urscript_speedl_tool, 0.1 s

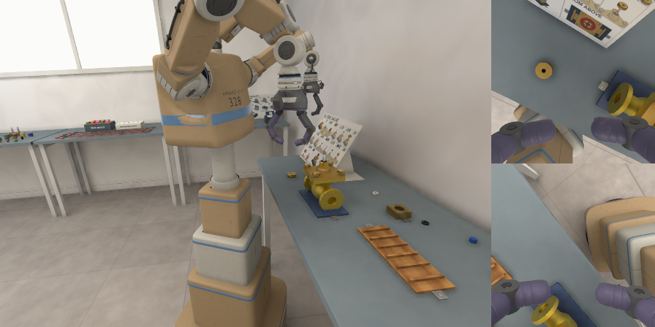R 110 187 655, 0 100 0, -84 0 54, 32, tips 0 -25 131, 0 24 131. L 276 187 1125, 0 100 0, 61 0 -79, 25, tips 0 21 130, 0 -20 131. Base. Camera 504, -2 34 94, 100 5 0

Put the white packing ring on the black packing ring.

speedl(in_tool([0.002, -0.004, 0.001, 0.00, 0.00, 0.00]), a=5) # right
rq_move(190) # right
set_thumb([0.000, 0.000, 0.000]) # right
set_index([0.000, 0.000, 0.000]) # right
speedl(in_tool([0.000, 0.004, 0.000, 0.00, 0.00, 0.00]), a=5) # left
rq_move(204) # left
set_thumb([0.000, 0.000, 0.000]) # left
set_index([0.000, 0.000, 0.000]) # left
set_base([-0.010, -0.118, 0.57])
